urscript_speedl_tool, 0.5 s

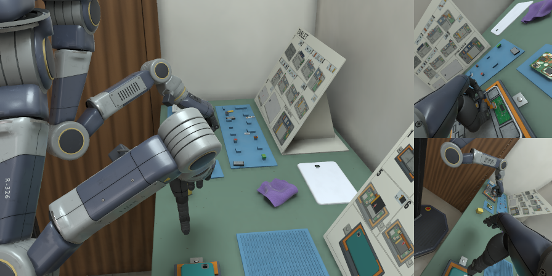R -52 444 628, -1 100 9, -5 -9 100, 96, tips 15 -12 123, 21 106 124, 4 106 125, -13 107 122, -28 104 102. L -30 536 1101, 2 100 9, -99 3 -10, 1, tips 18 -34 106, 19 -57 108, 7 -45 63, -10 -43 56, -22 -42 50. Base. Camera 559, -1 44 90, 100 3 0

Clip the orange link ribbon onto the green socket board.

speedl(in_tool([0.000, 0.000, 0.000, 0.00, 0.00, 0.00]), a=5) # right
rq_move(0) # right
set_thumb([0.000, 0.000, 0.000]) # right
set_index([0.000, 0.000, 0.000]) # right
set_middle([0.000, 0.000, 0.000]) # right
set_ring([0.000, 0.000, 0.000]) # right
set_little([0.000, 0.000, 0.000]) # right
speedl(in_tool([-0.002, 0.000, 0.001, 0.00, 0.00, 0.00]), a=5) # left
rq_move(255) # left
set_thumb([0.000, 0.000, 0.000]) # left
set_index([0.000, 0.000, 0.000]) # left
set_middle([0.000, 0.000, 0.000]) # left
set_ring([0.000, 0.000, 0.000]) # left
set_little([0.000, 0.000, 0.000]) # left
set_base([0.000, 0.000, 0.000])
